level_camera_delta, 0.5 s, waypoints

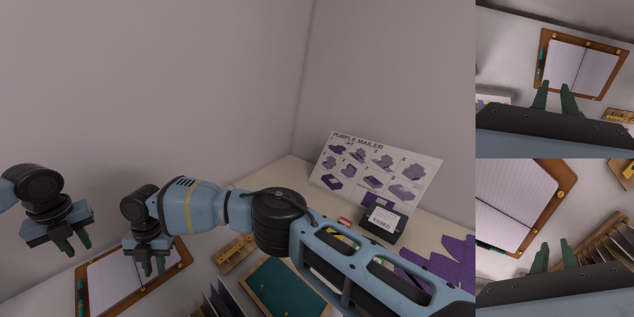R -223 495 265, -1 98 -21, 100 1 -1, 24. L -411 423 284, 0 100 0, 77 0 63, 24. Base. Camera 597, 0 49 87, 100 0 0

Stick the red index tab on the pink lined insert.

R500500500 L500500501 B498509557
